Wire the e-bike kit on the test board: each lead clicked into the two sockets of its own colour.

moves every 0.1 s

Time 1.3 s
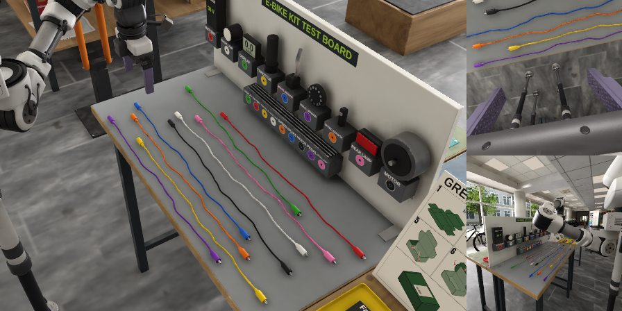C542 R439685528500600500554500416110e385660593

hold
B500498500
B500494500
B500487500
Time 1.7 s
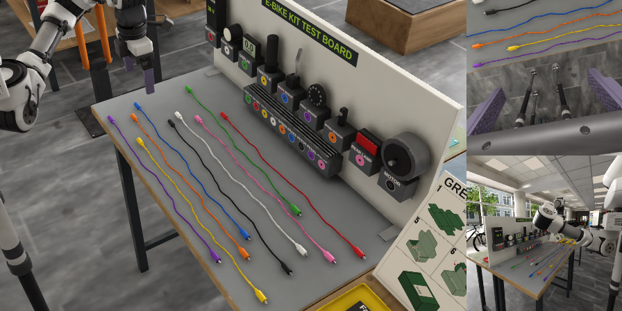C542 R440685527500600500554500416110e385660592

B500481500
B501474499
B501469499
B501464499
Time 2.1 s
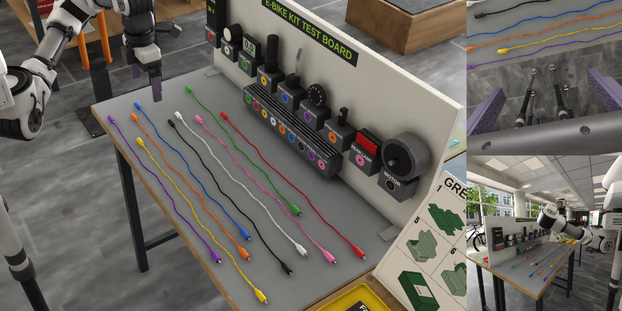C542 R446685518500600500553500415110e391660584

B501461500
B501458499
B501456499
B500455499
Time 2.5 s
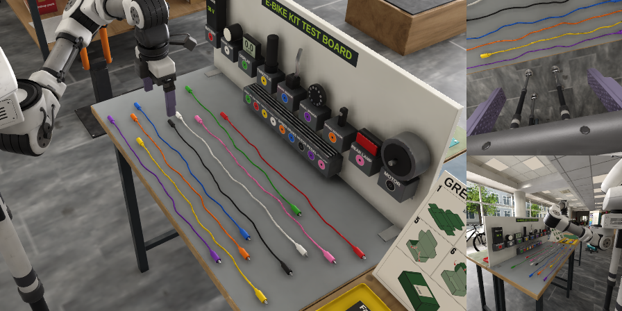C542 R456685503500600500553500415110e401660570

B500456499
B501457499
B501460499
B501463500
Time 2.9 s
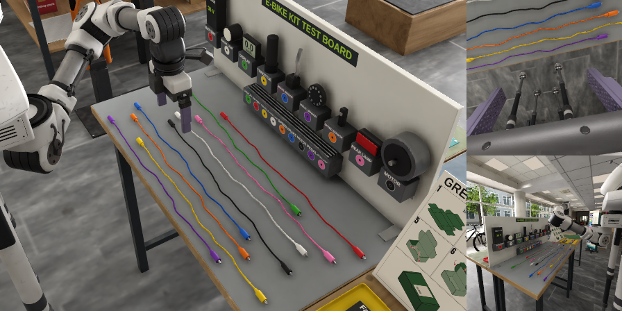C542 R465685489500600500553500415110e410660555

B500467500
B501471500
B501477499
B501483499
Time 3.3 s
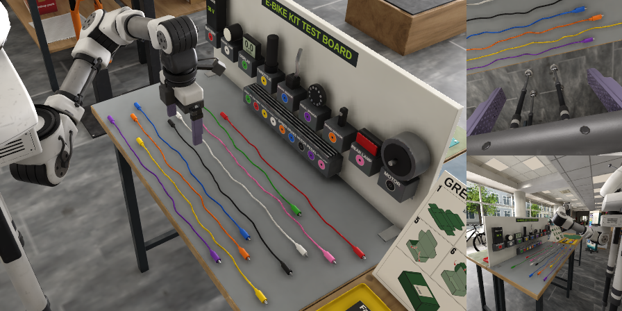C542 R471685480500600501553500415110e417660545

B500490500
hold
hold
hold
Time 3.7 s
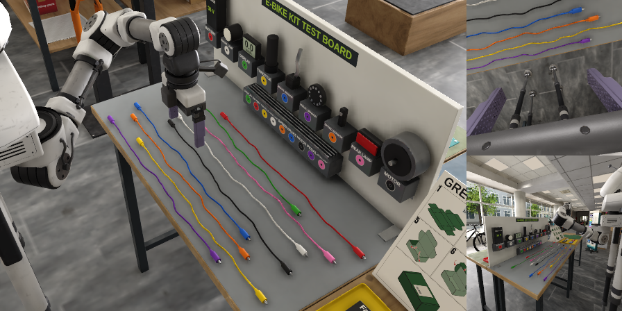C542 R472685478500600500553500415110e418660543

hold
hold
hold
R499500499499499500500
R499501495497498501500
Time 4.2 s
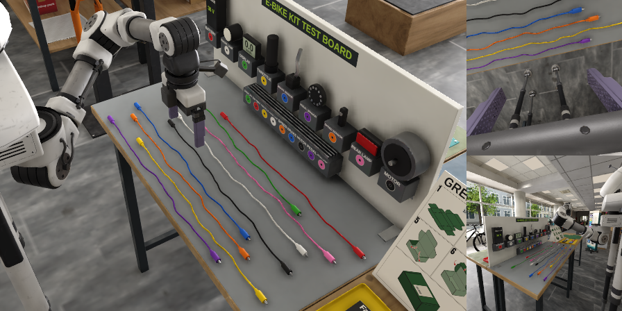C542 R472685478500600500553500415110e418660543

R497502491495496501500
R496503486492494502500e497501501
R494503482490491503500e495501502
R493502477487489505500e496502502
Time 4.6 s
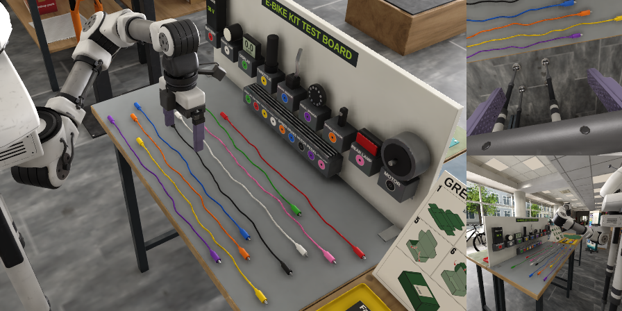C542 R470686473498599490560493420110e417661544

R491501473484487507500e496504503
R490499469482484509500e494505504
R488495465480481511500e493506505
R488491462478478514500e492506505
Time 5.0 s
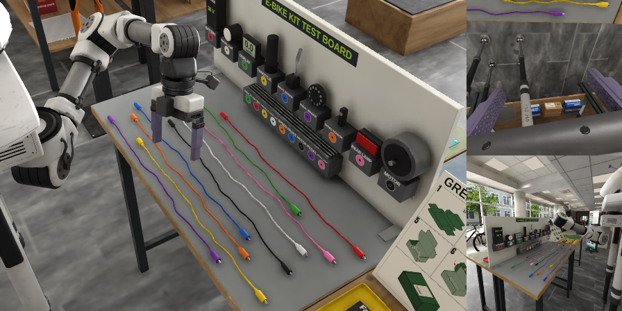C542 R466685460491594466577485438110e415662545

R488485460476476518500e491506505
R489479459474474523500e491507505
R491472460473472527500e491508505
R495465463472470532500e489509506
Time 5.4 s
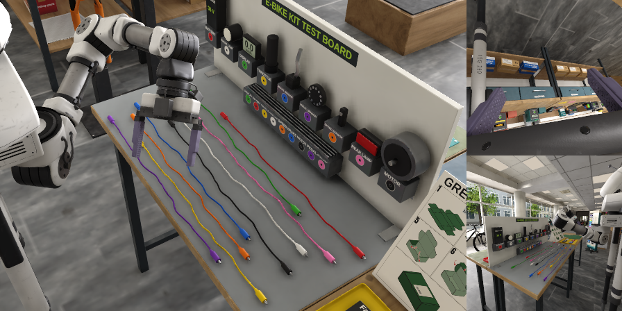C542 R462677444485572432596496474110e412664547

R499458467471470537500e489510506
R506453472471470542500
R514450480470470547500
R522449489469470552500
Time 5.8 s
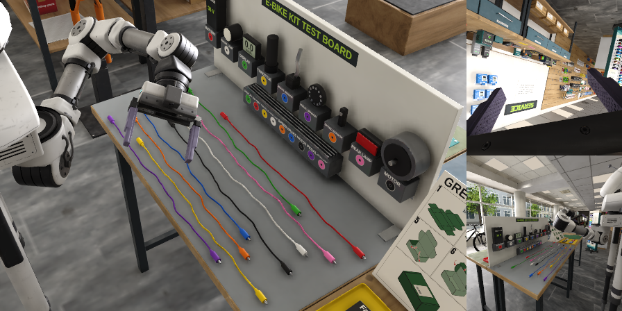C542 R464660432490532406588548507110e407667549

R531450499467472557500
R539455509466474560500
R547464520464476563500
R553474530463477563500
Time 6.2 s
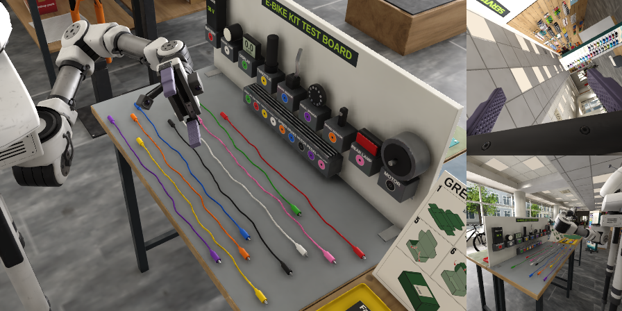C542 R478642435520490402521598494110e401671551

R555483536465477556500
R553491539470475547500
R549500542474474540500
R543509545476473537500
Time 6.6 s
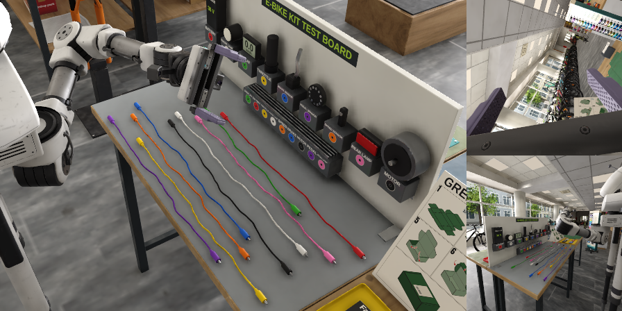C542 R497637448557479421468583455110e396672552

R536519547477474536500
R528528547478474536500
R520535548479474535500e489494498
R510541546480474534500e491497499
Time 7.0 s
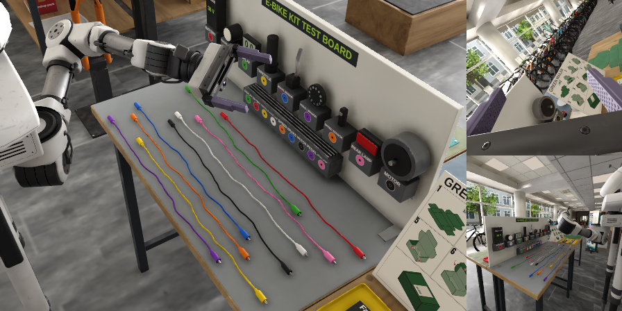C542 R512648469590500457460538416110e392670551

R501546544481474533500e491497499
R491548541482474532500e490494498
R483549537484475531500e491493497
R478544536487475528500e492494498
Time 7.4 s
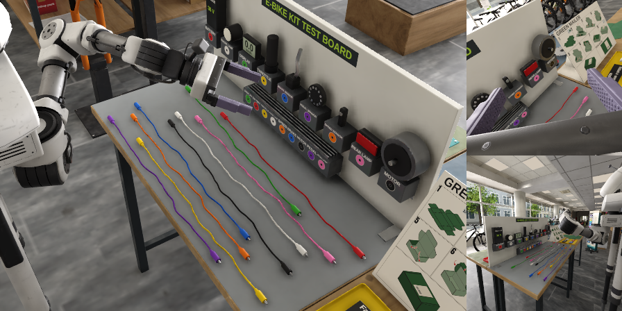C542 R509667486593535486485500401110e388669551

R476535536491476524500e494495498
R475525538495477520500e495497499
R475516538497478516500e496498499
R475510536498479513500e497499499
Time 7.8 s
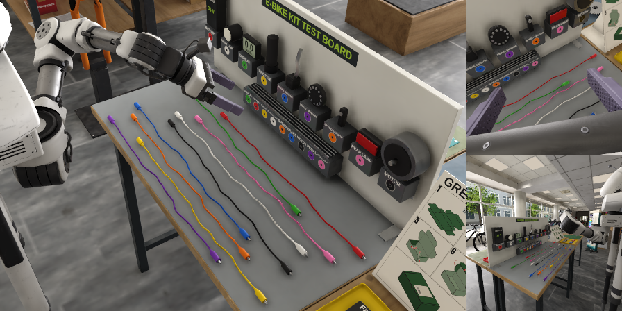C542 R499678501580559510519491402110e385668551

R475508533499480512500e498499499
R476506530500482511500e498498499
R476504525500484509500e498498499
R478503522500486508500e498500500
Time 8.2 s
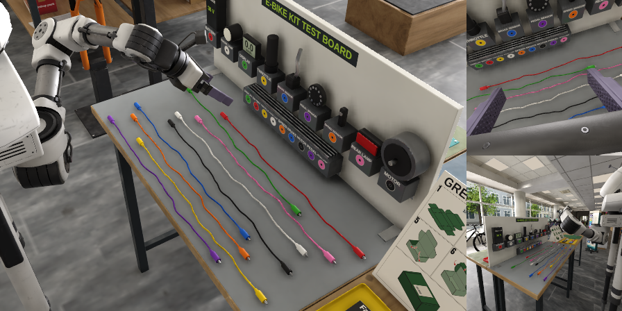C542 R490681512567570526542494409110e384668551

R479503518500487507500e499500500
R482502515500489506500e499499499
R485500511500491504500e499498499
R489500509500494503500e498499499
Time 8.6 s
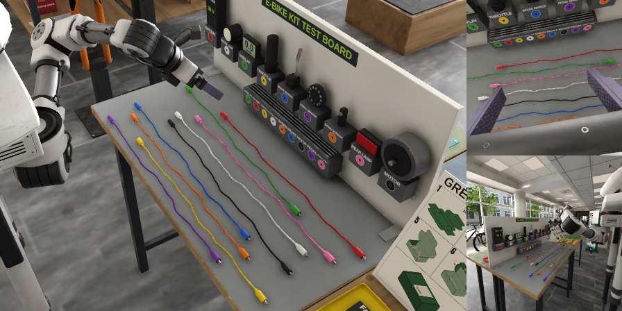C542 R482682519555575536557498418110e383668551

R493500506500496503500e500499500
R496501503e501500500
hold
hold
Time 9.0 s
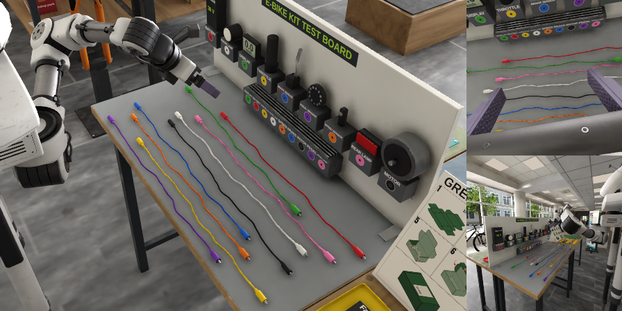C542 R480682521551577539561500421110e383668551

hold
R500503503500497500480
R500506506500494500460
R500512512500490501460
R501518518499486501460
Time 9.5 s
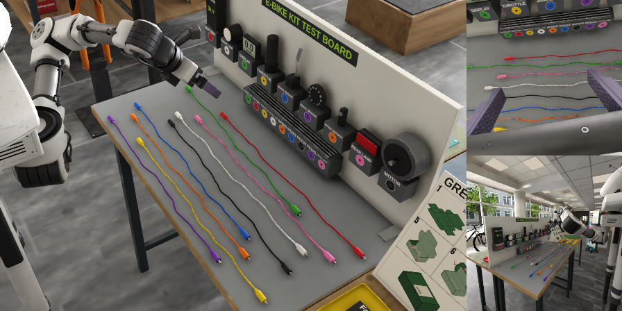C542 R480683522549577541565500424110e383668550

R502523523498482501500
R502527525498481501460
R501529527498481502460e506499500
R501530528498481502460e507500500
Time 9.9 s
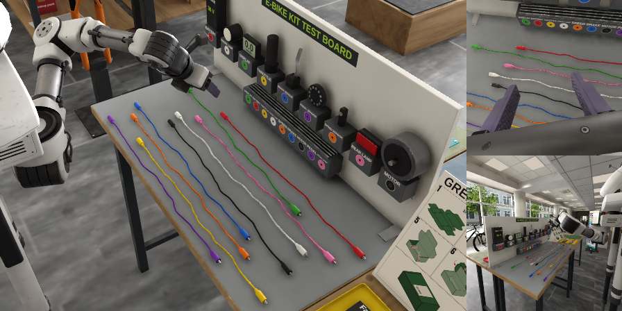C542 R480695533534579551583500445063e385668551

R502530528498481501462e509503501
R502531527498481501500e511507503
R501531527498481501500e512508503
R501530527498480501500e511509504
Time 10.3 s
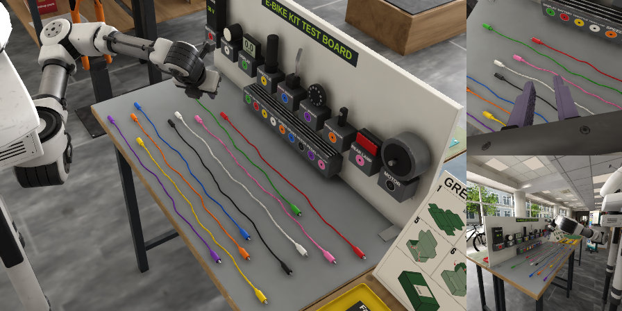C542 R481707544518581556595500469025e389670551

R502530527498480500500e513510503
R502531527498481500500e512503501
R502531527498481500500e512496499
R501530527497481500500e512501500
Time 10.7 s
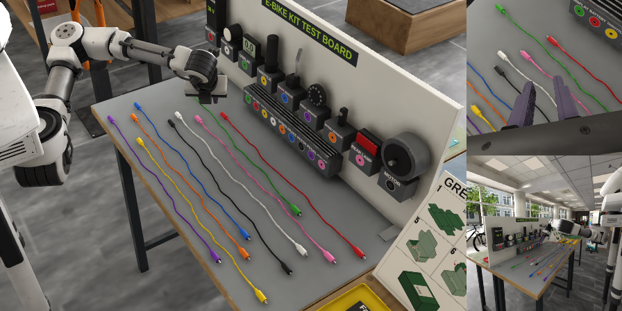C542 R482719556503583556600499496025e394671552

R502530526497481500500e515510502
R502531526497481500500e516516503
R503530526498481500500
R503531527498481500500
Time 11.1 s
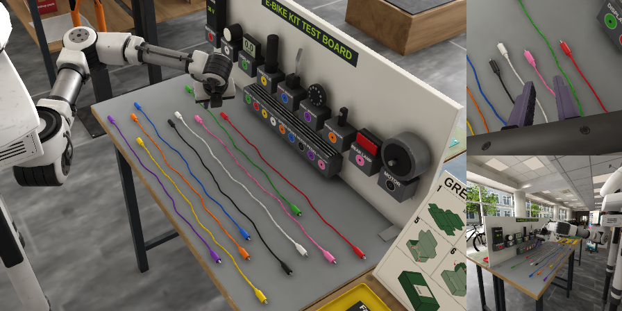C542 R483731566488585551597500523025e401676553

R506530529498482500500
R509530530499484499500
R512527529499487499500
R512523526499490499500e520515498
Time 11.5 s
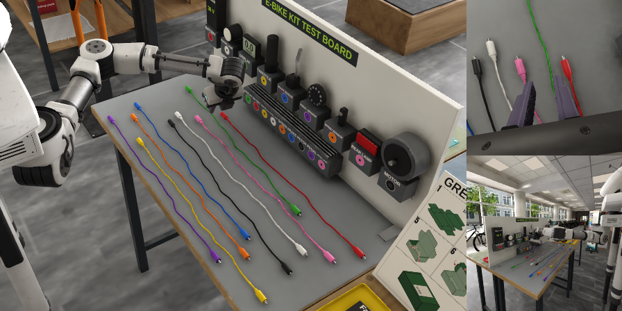C542 R486743578477586545589500545025e409686553

R510516521499493500500e517509497
R507511514500496500500e512504497
R504505507e506504499
Re501501500
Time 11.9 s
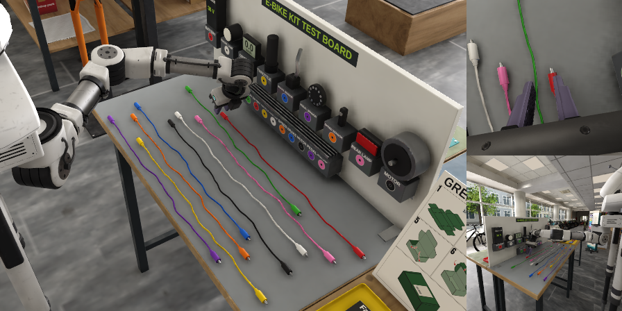C542 R489749584474587543586501551025e415688552

hold
hold
hold
R502504502500499500500
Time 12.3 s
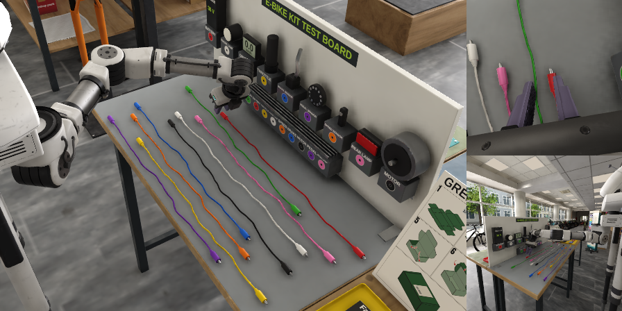C542 R489748584474587543586500551025e415688552

R504509504
R506515505
R505518504
R503516502
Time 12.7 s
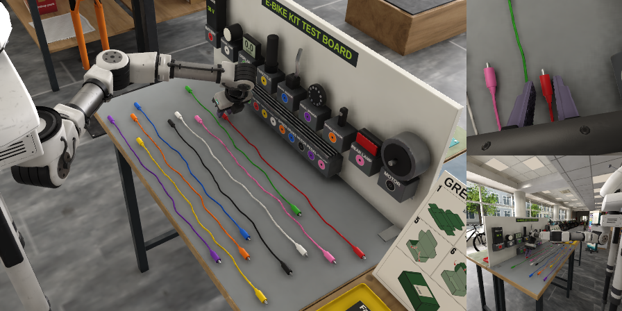C542 R491753586474587543585501552025e417692551

R501512501
R500507500
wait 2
R500502500500500500475
hold
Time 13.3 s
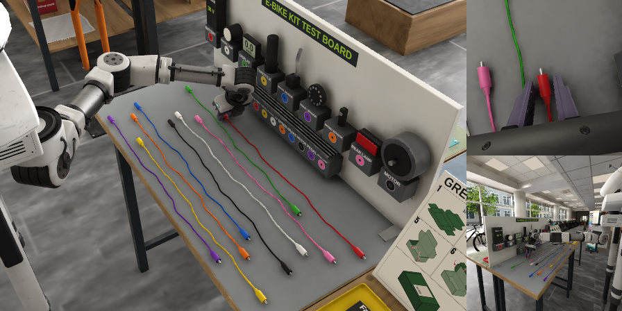C542 R492756586474586543585500552025e418694551

hold
hold
hold
hold
R499501500
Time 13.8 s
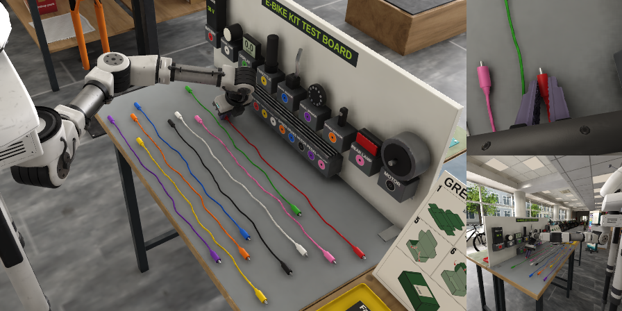C542 R492756586474586543585500552012e418694551

R499496501
R498490503
R494483511e496489501
R488481520e491487502
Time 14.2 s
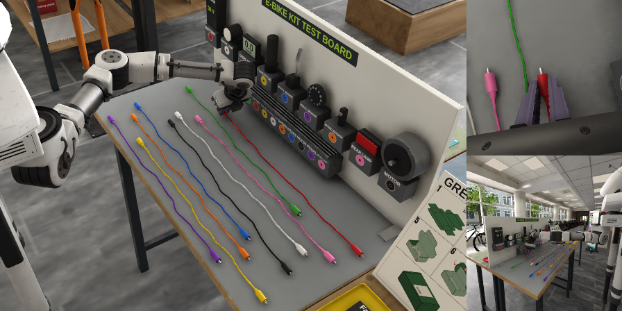C542 R491753588474586543585500552012e417692552

R483486528e488491503
R481493532e485496503
R479499535500499500500e488500503
R479500535e490502503
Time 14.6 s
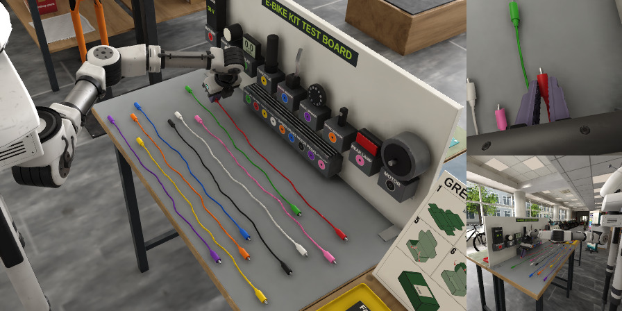C542 R483749600474587543585500552012e411689553

R479500535e489501502
R480500534e491502502
R479500535e491500501
R479501535
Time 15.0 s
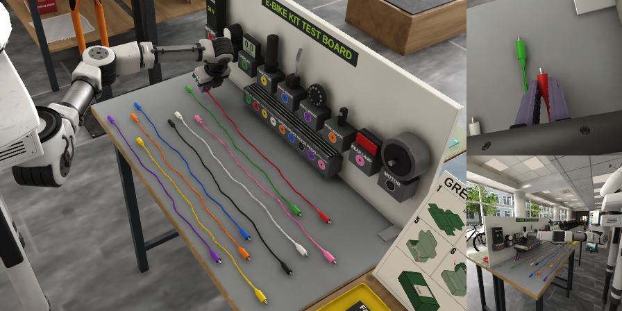C542 R474749616473587542585500553012e408690554

R480500535
R480501534
R480502533
R482505530
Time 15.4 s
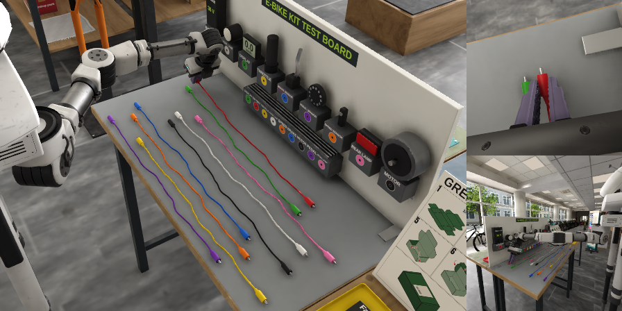C542 R466750630473587542585500553012e407692554

R486511524
R490515517e505507500
R494516510
R498513504500500500510
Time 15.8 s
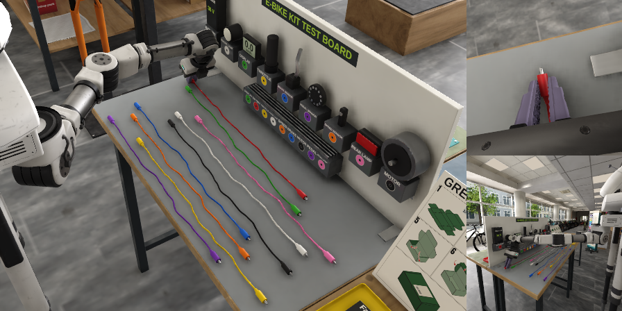C542 R462755636473587542585500553012e409695554

R500508501500500500508
R500503500
hold
hold
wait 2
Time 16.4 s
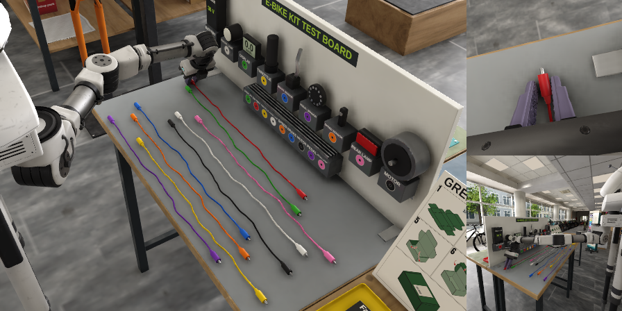C542 R462756636473586543585500553020e409696554

R501499500
R501494500
R501486501
R500480500
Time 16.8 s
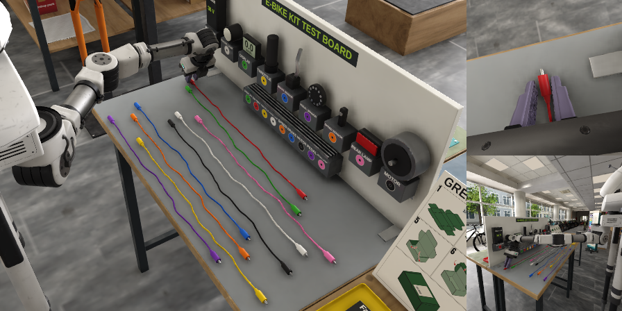C542 R462752637473587542585500553020e409695554

R500481500
R499487500
hold
R500498500
